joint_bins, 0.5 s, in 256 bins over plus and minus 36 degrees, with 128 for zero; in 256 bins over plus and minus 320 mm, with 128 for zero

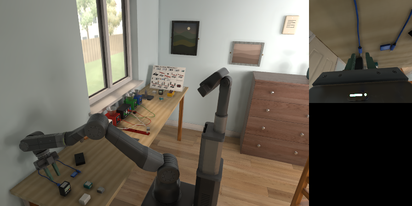R joints -22 60 38 14 105 -147, 632 218 60, -44 7 -89, -17 -99 0, 31. Torso joints 335. Base. Camera -174 841 870, 32 -86 -40, -94 -35 1

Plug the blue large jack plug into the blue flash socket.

126 126 152 128 106 127 64 128 128 128 128
